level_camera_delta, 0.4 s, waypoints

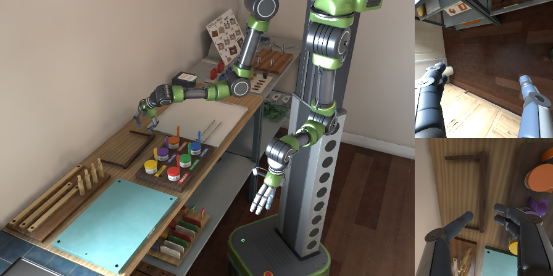R -297 1148 1792, -18 97 15, 94 22 -25, 36, tips 0 -27 145, 12 26 146, -12 26 147. L 203 1127 1207, -35 83 -43, 43 55 72, 126, tips 0 75 145, 12 -74 147, -12 -74 147. Base. Camera 1305, 0 56 83, 100 0 0

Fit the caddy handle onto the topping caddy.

R463565516481512481501t500500500i500500500m500500500 L500500500500500500500 B500500500
